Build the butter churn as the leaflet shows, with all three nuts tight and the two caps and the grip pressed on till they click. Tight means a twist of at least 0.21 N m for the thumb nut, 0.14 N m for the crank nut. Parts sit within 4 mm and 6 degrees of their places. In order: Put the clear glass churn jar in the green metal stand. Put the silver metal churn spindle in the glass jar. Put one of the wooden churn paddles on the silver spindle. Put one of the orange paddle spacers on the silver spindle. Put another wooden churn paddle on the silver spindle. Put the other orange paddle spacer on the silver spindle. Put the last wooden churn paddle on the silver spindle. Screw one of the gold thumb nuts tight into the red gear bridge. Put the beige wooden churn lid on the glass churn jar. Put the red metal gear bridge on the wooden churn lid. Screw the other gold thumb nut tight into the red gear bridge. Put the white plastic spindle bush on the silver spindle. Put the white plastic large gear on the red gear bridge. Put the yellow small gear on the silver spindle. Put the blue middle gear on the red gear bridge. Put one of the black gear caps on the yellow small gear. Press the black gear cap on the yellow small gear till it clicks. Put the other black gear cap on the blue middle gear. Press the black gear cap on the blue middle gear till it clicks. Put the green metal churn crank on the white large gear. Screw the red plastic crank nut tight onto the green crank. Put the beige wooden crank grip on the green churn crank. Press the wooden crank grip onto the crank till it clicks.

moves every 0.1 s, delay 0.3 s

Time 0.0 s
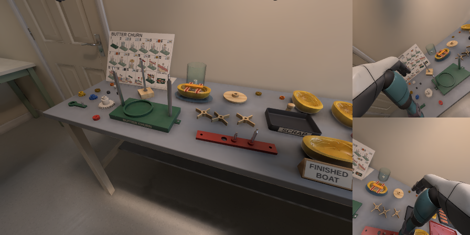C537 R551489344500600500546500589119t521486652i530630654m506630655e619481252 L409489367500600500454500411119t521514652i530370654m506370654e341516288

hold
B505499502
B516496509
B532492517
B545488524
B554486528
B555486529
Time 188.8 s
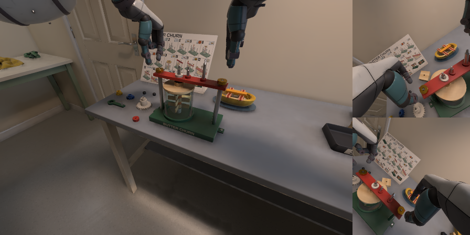C537 R537525351500600500522500597024t521527653i522589654m508554592e621489256 L480535383502600498450499413021t521470653i523414655m509445591e363505313

R444510530e450498533 L452528531500492500500
R444509530e449500530 L453527530501493500500
R444510529e447504529 L453527530501493501500
R445511529e444505527 L453527531501492501500
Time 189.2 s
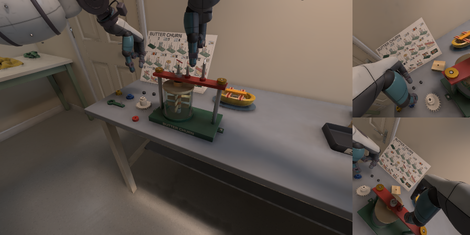C537 R513528364500600499522501597027t521525653i522591655m509554593e601488273 L459547397501600498460499408020t521470653i523414655m509446593e355515308

R446513529e445507523 L454527531501492501500
R448519529501499500500e445512522 L457525527501493500500
R451527527e450517519 L464522523501495500500
R460539522e460521516 L478520515501497501500
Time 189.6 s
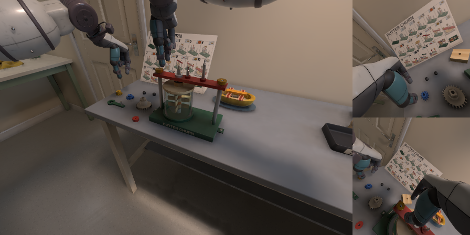C537 R489532377500600499522501597027t521525653i522591655m509554593e578489285 L439558410501600499471499404020t521470653i523414655m509446592e351523304

R471549516e474526513 L491518507
R485551509e489526510 L499510502
R495549504
R500537501e505527507 L501499499
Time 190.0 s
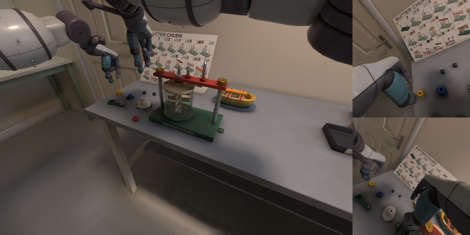C537 R469544388500600498522501598027t521525653i522591655m509554593e556496294 L425568420501600499478499402020t521470653i523414655m509446592e349526303

R500524500e506527506 Le500502501
R500512500e504518504
hold
hold
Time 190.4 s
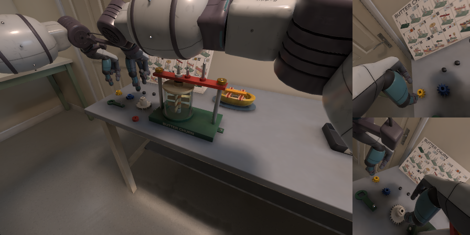C537 R464563390500600499522501598027t521525653i522591655m509554593e553506298 L424571421500600500478500402020t521470653i523414655m509446592e349527302

hold
R499507499500504500500 L502509500500502500500
R498516499500507500500 L504519499500505500500
R497526499500507500500 L503528499500505500500
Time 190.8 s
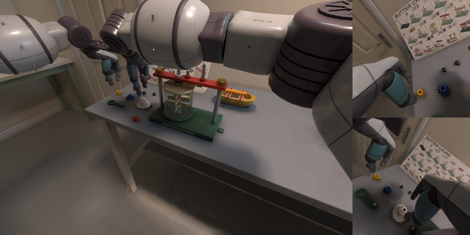C537 R464567390500600500522500598027t521525653i522591655m509554593e554512299 L424571421500600500478500402020t521470653i523414655m509446592e349527303

R498531499500505500500e497521504 L502529500500503500500
R499527499500503500500e500526504 L501523500
R500518500e500520503 L501516500500501500500
R500508500e498509502 L500507500
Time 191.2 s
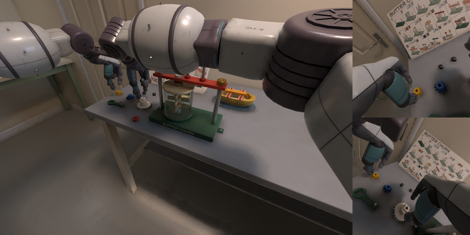C537 R464573390500600500529500596027t521525653i522591655m509554593e552514300 L425578420500600500474500404020t521470653i523414655m509446592e348528302

hold
hold
hold
R500501500t500503500i500497500
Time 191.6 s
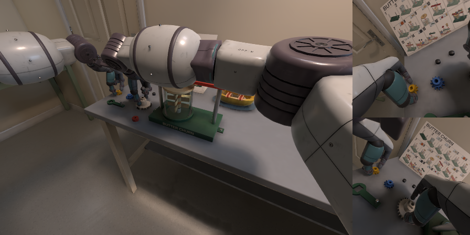C537 R463581390500600500532501595027t521525653i522591655m509554593e551522301 L425585420500600500472500404020t521470653i523414655m509446592e348529302

Rt500506500i501494500
Ri501494500
Rt500504500i501494500
Rt500504500i501494500
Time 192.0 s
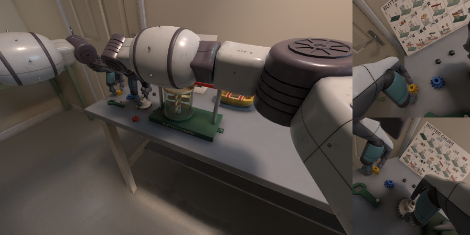C537 R463581390500600500531500595026t521526653i522591655m509554593e551522301 L425585420500600500472500404020t521470653i523414655m509446592e348529302

Ri501494500
Rt500504500i501494500
Rt500499500i500499500
Rt500506499i500493498m500500499
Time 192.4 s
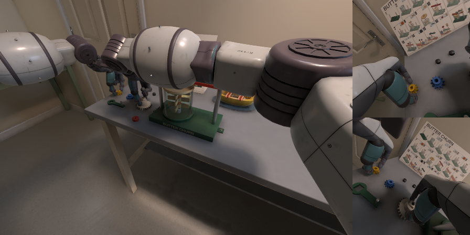C537 R463581390500600500531500595016t522532653i523583655m509554593e551522301 L425585420500600500472500404020t521470653i523414655m509446592e348529302

Rt501513497i502487496m500499496
Rt501518495i502483494
Rm500500496
Rt501518495i502483495m500500496
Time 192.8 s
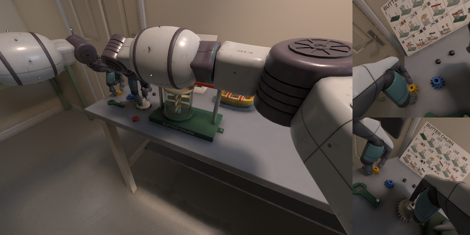C537 R463581390500600500531500595013t521533653i523579655m509554592e551522301 L425585420500600500472500404020t521470653i523414655m509446592e348529302

Ri503483495m500500496
Rm500500496
Lt500498500i500501500
Rm500500496 Lt500495500i500505500
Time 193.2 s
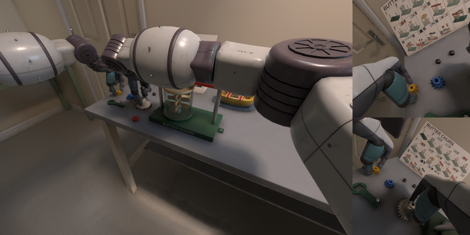C537 R463581390500600500531500595011t521535653i523579654m509554587e551522301 L425585420500600500472500404020t521470653i523414655m509446592e348529302

hold
Rt502517496m500500497 Lt500496500i500505500
Rm500501498 Lt500496500i501505500
Li501505500
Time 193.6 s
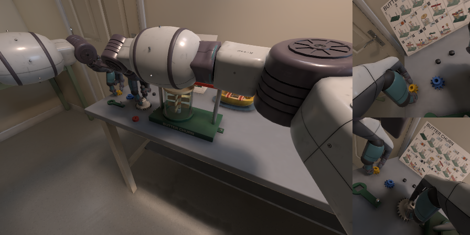C537 R463581390500600500531500595011t521535653i524579655m509554582e551522301 L425585420500600500472500404016t521467653i523417655m509446592e348529302

Rm500502498 Lt500496500i501505500
Lt500501500i500501500
Lt500497499i500503499
Lt501493498i501506498m500500497
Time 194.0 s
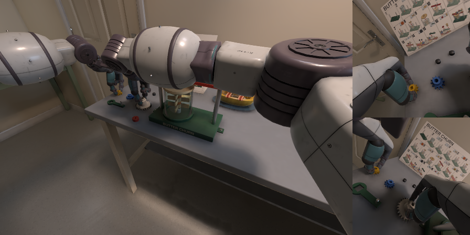C537 R463581390500600500531500595012t521535653i524579655m509555580e551522301 L425585420500600500472500404009t521464653i524422655m509446592e348529302

Lt501490497i501508497m500501496
Lt501491498m500500496
Lt501491498i501508498m500500496
Lm500500496
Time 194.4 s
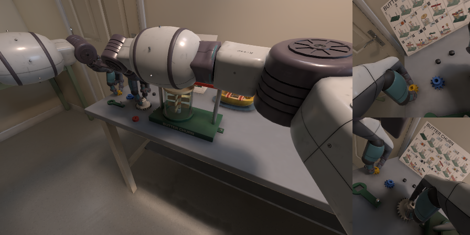C537 R463581390500600500531500595012t521535653i524579655m509556578e551522301 L425585420500600500472500404008t521463653i524423655m509446591e348529302

Lm500500496
R500498500 Li501509498m500500496
R501488500 L500496500
R502475500 L500492500m500500496
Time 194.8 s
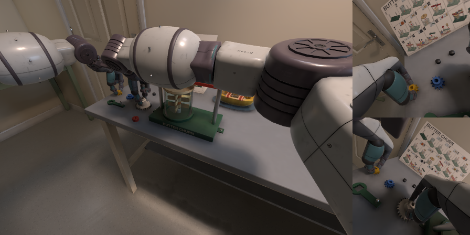C537 R463581390500600500531500595012t521535653i524579655m509556578e551522301 L425585420500600500472500404007t522462653i524423655m509446585e348529302

R507460501 L500490500
R515451503e508474495 L500490500
R531453507500499500500e522474492 L501490500m500498498
R546461510500498500500e532481491 L502488499
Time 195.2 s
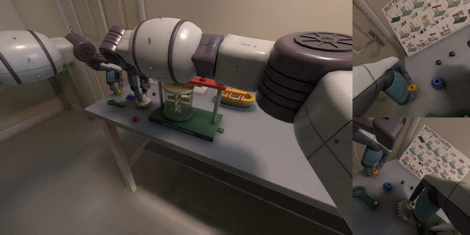C537 R464574390500600500531500595012t521535653i524579655m509556578e552520300 L425583420500600500472500404007t522462653i524423655m509446581e348529302

R557477512500497500500e541492490 L505473497
R562489513500497500500e545500490 L510456494
R565497512e545504489 L520446488
R566499510500498500500e545505487 L528448481500499500500
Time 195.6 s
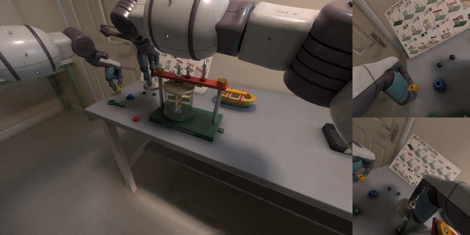C537 R478556393500600500529500596012t521535653i524579655m509556578e560511298 L425578420500600500472500404008t522462653i524423655m509444578e349529302

R565500502500497500500e550505482 L537456475
R564500493500496500500e553504478 L544463471
R561501481499497500500e556506473 L548471468
R557500471499497500500e557504468 L549473468
